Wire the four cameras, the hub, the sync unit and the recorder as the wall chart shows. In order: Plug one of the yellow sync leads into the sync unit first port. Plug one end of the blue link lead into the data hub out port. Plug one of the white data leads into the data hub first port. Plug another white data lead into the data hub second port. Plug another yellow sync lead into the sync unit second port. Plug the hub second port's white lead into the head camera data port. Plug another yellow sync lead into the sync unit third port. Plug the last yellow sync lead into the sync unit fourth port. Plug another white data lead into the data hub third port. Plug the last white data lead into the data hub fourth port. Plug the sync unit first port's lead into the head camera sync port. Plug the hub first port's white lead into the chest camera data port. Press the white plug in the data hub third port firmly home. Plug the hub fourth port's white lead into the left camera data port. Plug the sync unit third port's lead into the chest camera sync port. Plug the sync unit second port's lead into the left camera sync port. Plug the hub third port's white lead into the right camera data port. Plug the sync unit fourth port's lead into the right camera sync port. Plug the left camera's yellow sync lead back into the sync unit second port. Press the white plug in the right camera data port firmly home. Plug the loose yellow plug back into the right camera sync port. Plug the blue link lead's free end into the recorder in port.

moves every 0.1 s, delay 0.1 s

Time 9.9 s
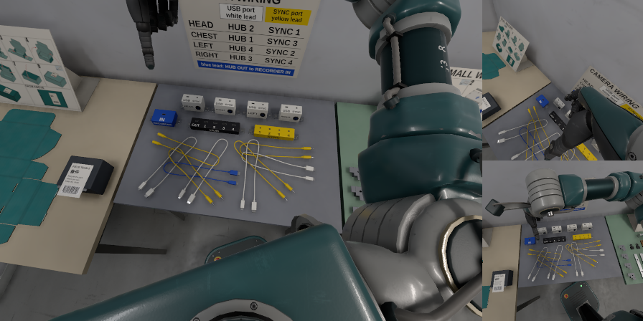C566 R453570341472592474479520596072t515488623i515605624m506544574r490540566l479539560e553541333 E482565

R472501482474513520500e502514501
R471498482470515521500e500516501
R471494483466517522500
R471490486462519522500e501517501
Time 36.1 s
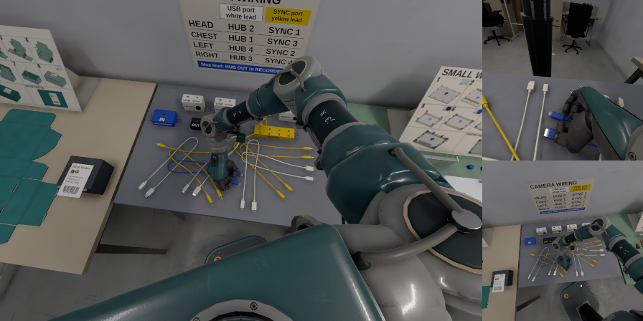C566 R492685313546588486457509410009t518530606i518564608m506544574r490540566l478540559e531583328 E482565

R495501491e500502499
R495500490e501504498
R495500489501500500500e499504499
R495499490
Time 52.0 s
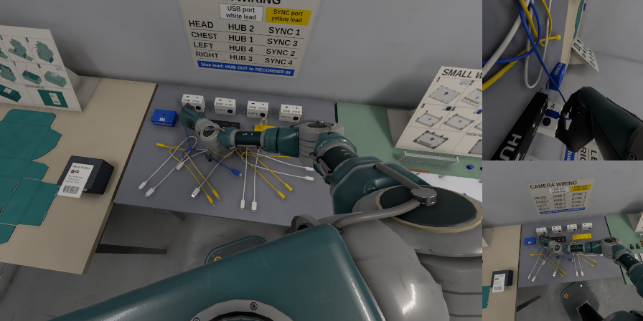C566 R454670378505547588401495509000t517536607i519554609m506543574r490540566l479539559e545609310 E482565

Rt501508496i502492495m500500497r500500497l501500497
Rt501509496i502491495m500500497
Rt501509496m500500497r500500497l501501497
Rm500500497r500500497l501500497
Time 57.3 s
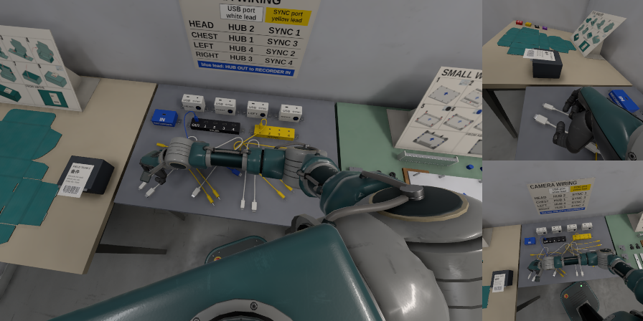C566 R424673309475591467421500561011t517529607i517566608m506544574r490540566l478539560e537620298 E482565

R496513492496502503500
R497510495
R498507497
hold
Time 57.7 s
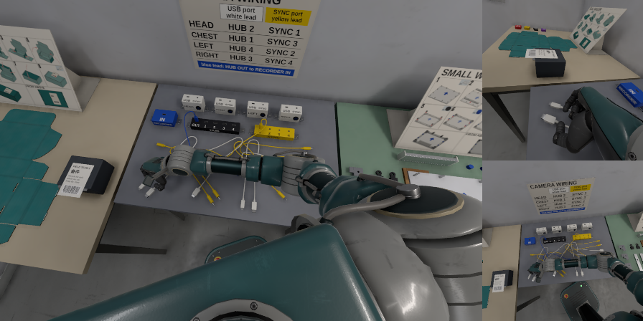C566 R422677307472589464422500562011t517529607i517566608m506544574r490540566l478539560e536622295 E482565

hold
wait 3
R497504497
R494509495501501500500
R492514492
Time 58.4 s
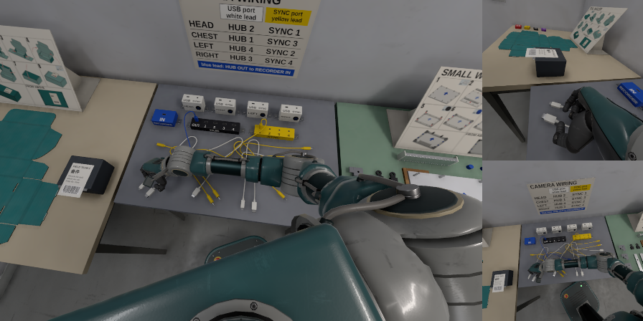C566 R422678307472589464422500562011t517529607i517566608m506544574r490540566l478539560e535622295 E482565

R492516491501501500500
R494515493
R497512496
R501508496
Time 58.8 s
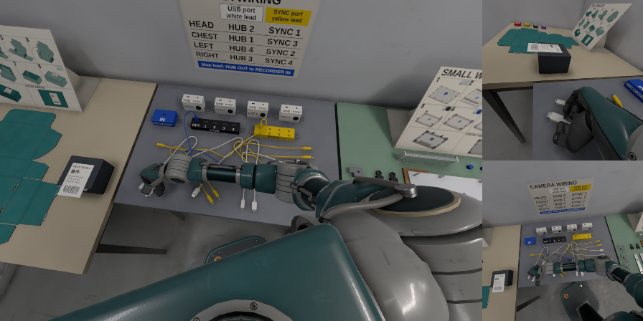C566 R419684304472589465422500563011t517529607i517566608m506544574r490540566l478539560e532624291 E482565

R503506495
R503504496
R502503498
R500503499
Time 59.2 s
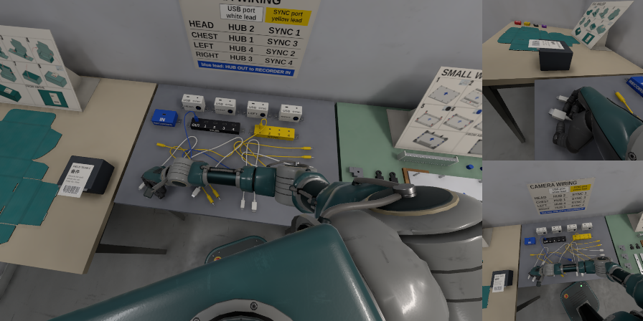C566 R420687303471589465422500563011t517529607i517566608m506544574r490540566l478539560e532625290 E482565

R499503500
hold
hold
hold
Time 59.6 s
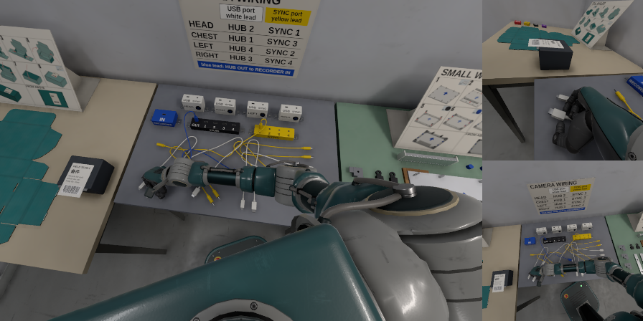C566 R420687303471589465422500563011t518528606i517565608m506544574r490540566l478539560e532624290 E482565

Rt500504500i501495500
hold
Ri501495500
Rt499503500i500495500
Rt499499500i500498499
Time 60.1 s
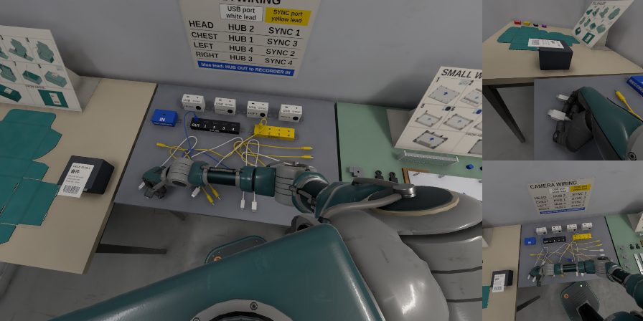C566 R420687303471589465422500563006t518531606i518561608m506544574r490540566l478539560e532624290 E482565

Rt499502499i500496498m500500498r500500499l501500499
Rt500505497i501494496m500500497r500500497l501500497
Rt500506497i501494496m500500497
Rt500507497i501492496m500500497r500500497l501500497
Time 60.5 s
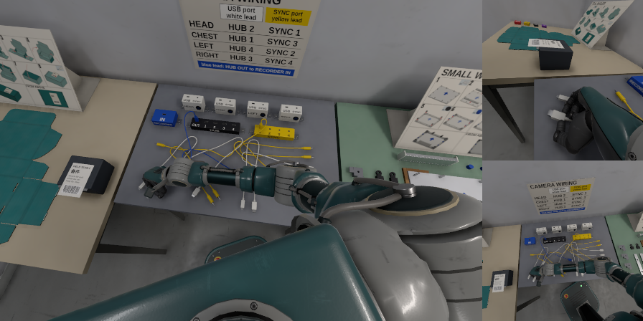C566 R420687303471589465422500563005t518532606i518560608m506544572r490540565l479539558e532624290 E482565

Rm500500497r500500497l501500497
Rm500500497
Rm500500497r500500497l500500498
Ri502491496m500500497r500501497l500500498
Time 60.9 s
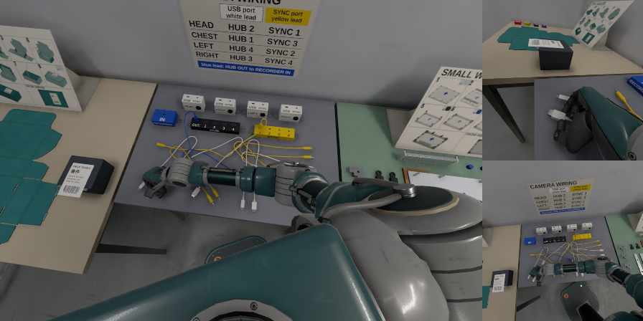C566 R420687303471589465422499563005t518532606i518560608m506544568r490540560l479539554e532625290 E482565

R500501499t501511495i503487494m500500497l500501498
R501499499t501515492i503483491m500500497r500501498
R501495499t501516492i502483490l500501499
R501489500t501515493i501484491m500501498r500501498l500501499
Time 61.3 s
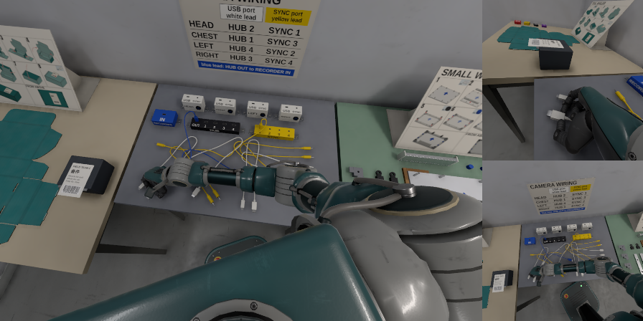C566 R420687303472589465422500563004t518533606i521559609m506544564r490541558l479540552e532624290 E482565

R501484501501500499500t501511495i500488493m500501498l500501499
R503481503503499498500t501508496i501491495l500501499
R506480505505498497500i502491495r499501499l500501499e507494512
R510480507508496495500
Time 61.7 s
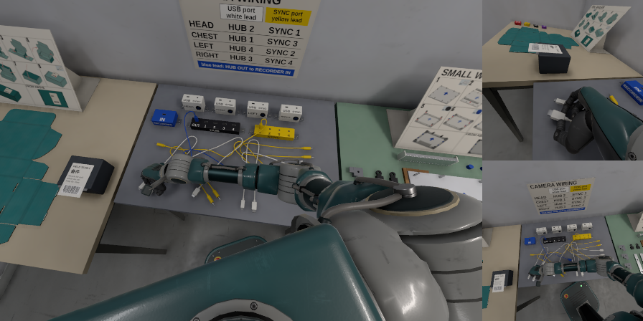C566 R422680305474591468422499562005t518533606i519560609m506545562r490542556l478541551e535623293 E482565

R513481509511495493500i501490495r499502499
R515483509514494491500t501510495i502489494r500501500
R516484510516494491500t501512494i502487493
R516485510516493491500t501511495i502488493
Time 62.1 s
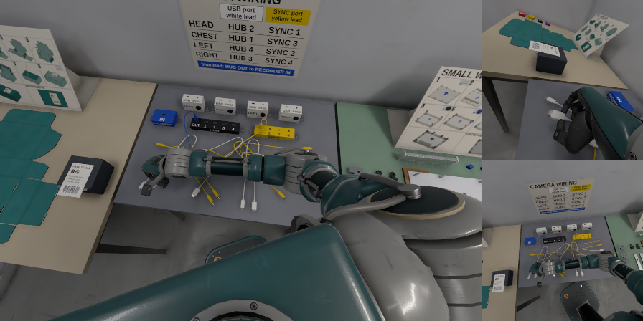C566 R429673310486598485417497556005t518533606i519559609m506545562r490543556l478542551e538620298 E482565

R516488511516493491500t501509496i501490494
R516490511517494492500t500507496i500491495
R517492511517494492500
R516492510517494493500i501491495
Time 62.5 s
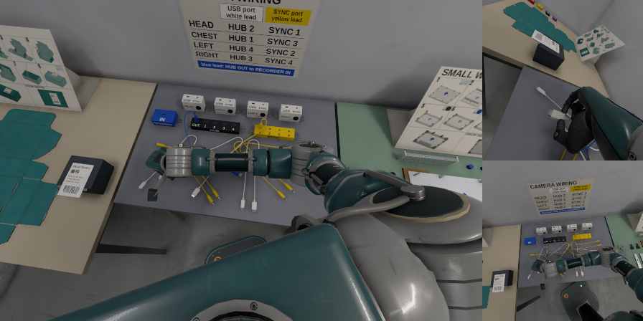C566 R435669315497600504412495548005t519533606i518560609m506545562r490543556l478542551e541618301 E482565

R516493510517494493500t500508496i502490495
R516495509517494493500i502491495
R516495511517494494500
R516495511517494495500e512493506
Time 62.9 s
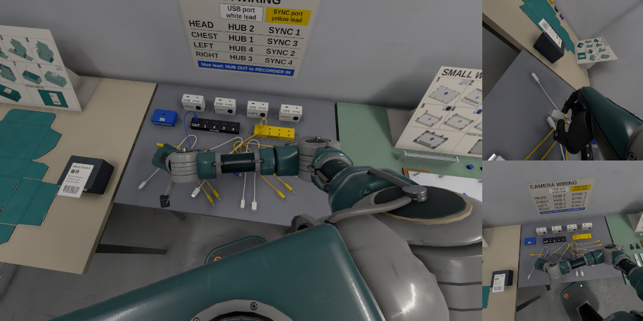C566 R442666320505596528408493538005t518532606i518560609m506545562r490543556l478542551e545616303 E482565

R517494510518495495500e513494505
R517494510518495495500
R517496510518495496500
R516497510518495496500
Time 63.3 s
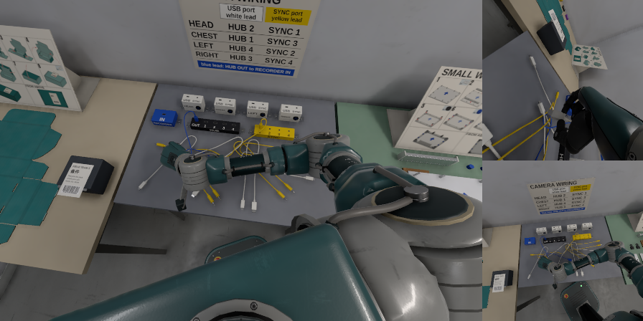C566 R450663327508584554404491528005t518532606i518560609m506545562r490543556l478542551e551613305 E482565

R517499510518495497500
R516500510518495497500
R517501510518495498500
R517502510518495498500
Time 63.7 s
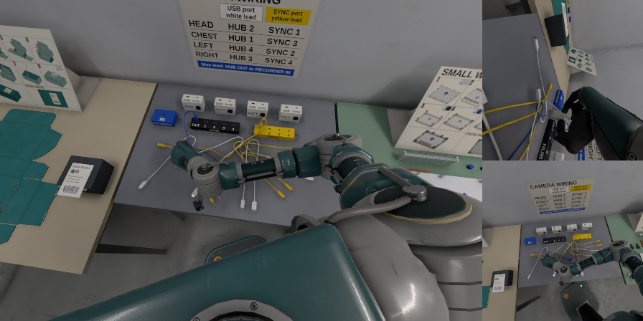C566 R457662332506567574402489518005t518532606i518560609m506545562r490543556l478542551e558613303 E482565

R517504513517496499500e515496498
R517504517515496499500
R517503526512497499500
R518503533509498500500
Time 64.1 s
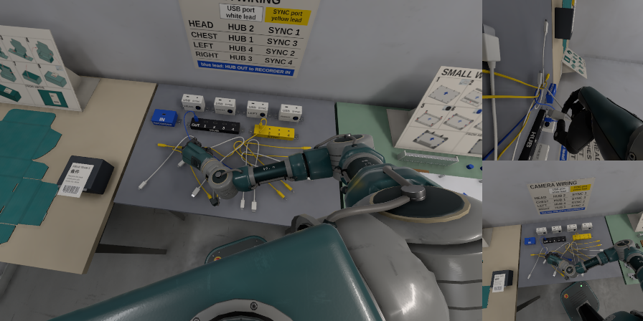C566 R463663339502551586401487510005t518533606i518560609m506545562r490543556l478542551e563611302 E482565

R518502542505499500500
R518502548502499500500
R515502551501500500500i502490494e505485513
R511504547i501490495e499488512
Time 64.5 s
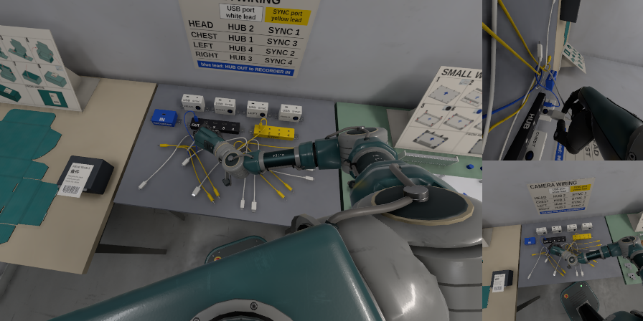C566 R471664357501546589401487508005t518533606i518560609m506545562r490543556l478542551e567607304 E482565

R505506541t500510495i501489494e493494509
R498508532t500509496e487499506
R490509522t500510495e482503505
R483507514t501512494i503487493
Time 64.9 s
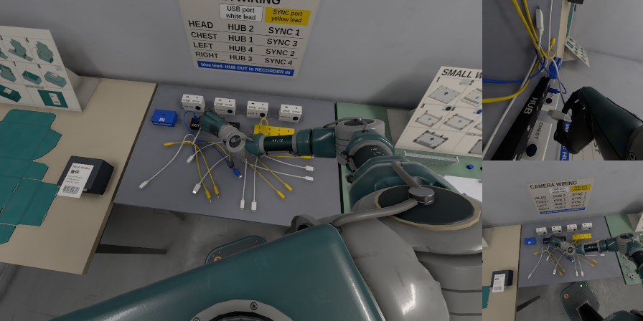C566 R472668374501545589401487508005t518532607i518560609m506545562r490543556l478542551e563605309 E482565

R482506508t501511495i503488494
R484503504t501508496i502490495
R489501501
R492499500
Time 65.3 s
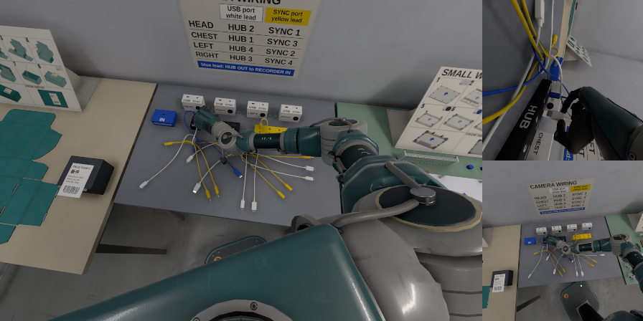C566 R466670377501545589401486508005t518532607i520559609m506545562r490543556l478542551e557606309 E482565

hold
hold
R499500499
hold
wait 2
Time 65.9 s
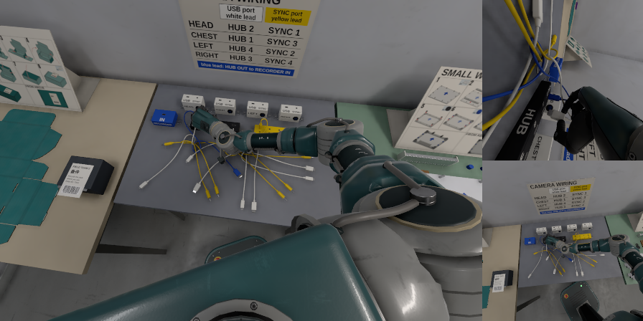C566 R465670377501545589401487508005t518532607i519560609m506545562r490543556l478542551e555607310 E482565

R499500498
R499502497500501500500
R499504497
R499506497500501500500
R499507498501501500500
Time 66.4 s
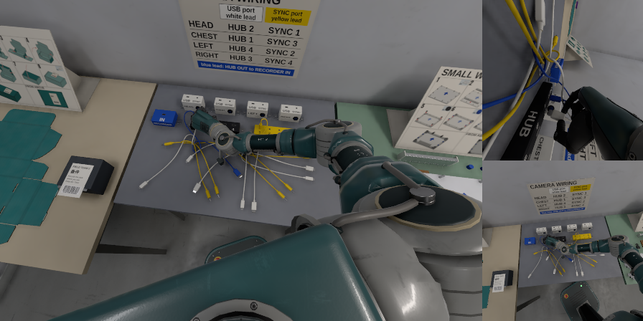C566 R464671376502545589401486509005t518532607i519560609m506545562r490543556l478542551e554608309 E482565

R499508498
R499507498
R500508497t501509495i502489494
R500507497499500499500t501511495i502487493
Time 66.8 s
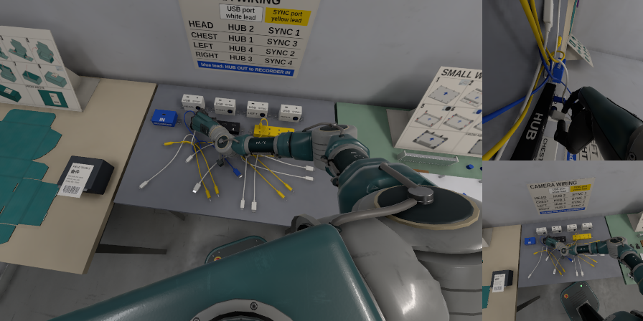C566 R464673377503544590401486510005t517533606i519560609m506545562r490543556l478542551e552610308 E482565

R500507498t502513494i502486492
R500506498t502514493i502484491
Rt503516491i504483489
Rt504518490i504481488
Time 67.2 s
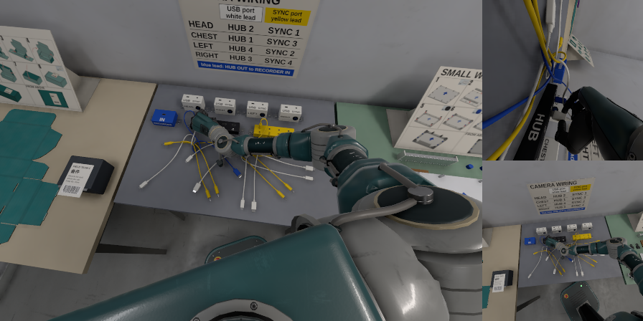C566 R464674377503545589401486510005t516533606i519560609m506545562r490543556l478542551e552610308 E482565

hold
hold
R501503498t504517491i504482488
R501502498t503513493i503486491m500500503r500499502l500499501
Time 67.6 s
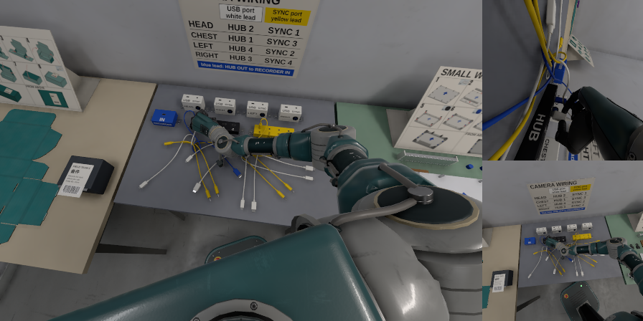C566 R464674377503545589401486510005t516533606i518560609m506545562r490543556l478542551e552610308 E482565

R501501498t502504498i501496496m500498507r500499504l501498505
R500499499t502498500i500503498m500499507r500497507l500499506
R500495500500500498500t502497500i500504499m500500506r500498508l501498507
R499492501500500496500m500500506r500499505
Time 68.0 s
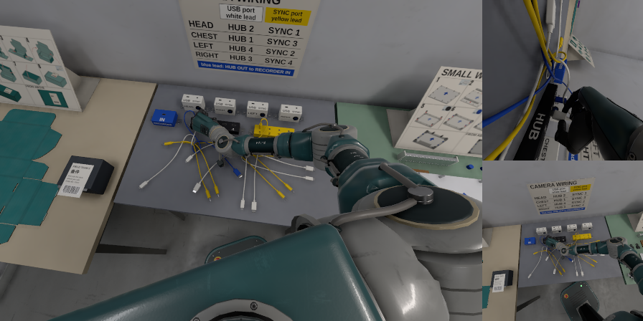C566 R464674376503545589401487510006t517532606i518562608m506543569r490540562l478540556e553610308 E482565

R499489502500500495500i500502500r500500502
R498490501500500496500m500500503r500500501l500500501
R499493500
R500497499500500499500i500499500
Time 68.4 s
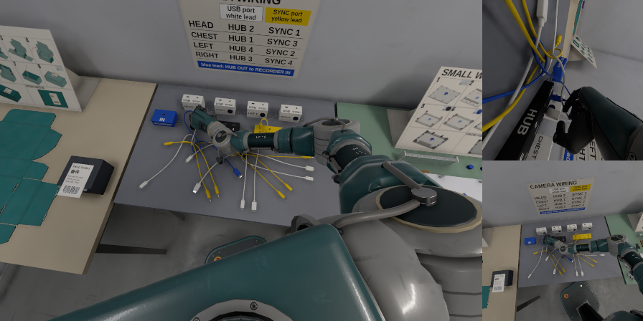C566 R464670377506545589401493510009t518530606i518564608m506543574r490540566l479539559e554607310 E482565

hold
Rt500503500i500497500
R499500499t500505500i500495500
hold
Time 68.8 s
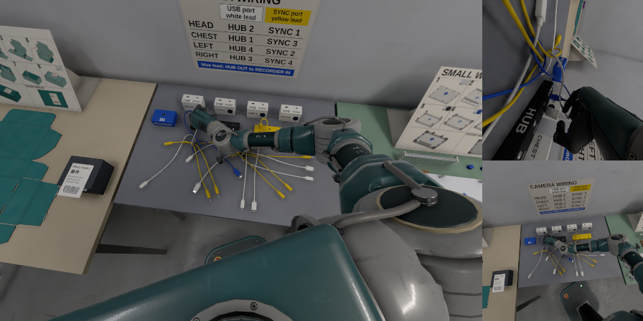C566 R464670377506545589401493510007t518531606i518563608m506543574r490540566l479539560e554607310 E482565

Ri501495500
Ri501495500
Rt500501500i501495500
Rt500502500i500495500
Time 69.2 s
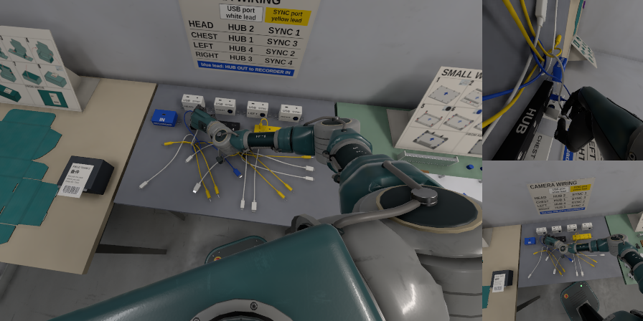C566 R464670377506545589401493510000t518535606i519556608m506543574r490540566l479539560e553607310 E482565

Rt500503500i500495500
Rt500499500i500498500
Rt500502498i501497498m500500499
Rt500505497i501494496m500500497r500501498l501500498
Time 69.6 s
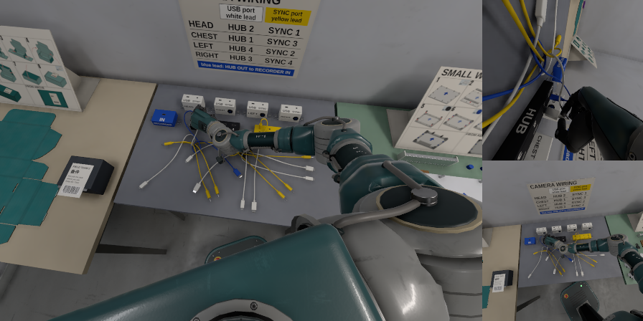C566 R464670377506545589401493510000t518535607i519553608m506543574r490540566l479539560e554607310 E482565

Rt501508496i502493495r500500497
Ri501493496m500500497l501500497
Rm500500497r500500497l501500497
Rm500500497r500500497
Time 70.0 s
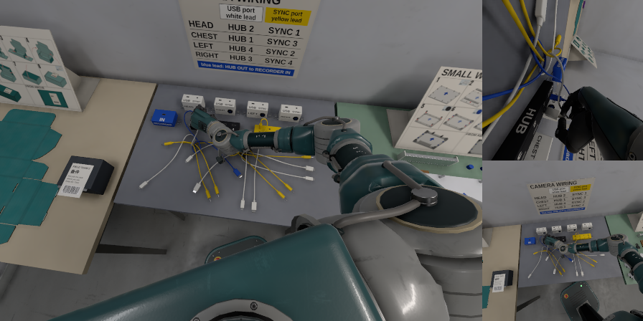C566 R464670377506545589401493510000t518537606i519552607m506544570r490540563l479539556e553607310 E482565

R500500499m500500497r500500497l500500498
R500501499m500500497r500500497l500500498
R499503498
R499505498t501507497m500500497r500501497l500501498
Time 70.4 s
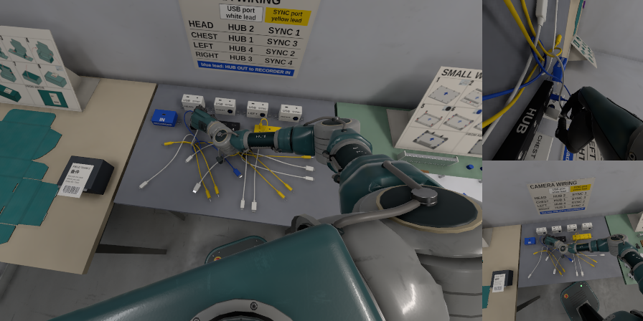C566 R464670377506545589401493510000t518537606i519552607m507544567r490540559l479539554e553607310 E482565

R499507498t501508496i502492495m500500497
R499509497t502509496l500501498
R499511497t502509496m500501498r499501499l500501499
R500512497
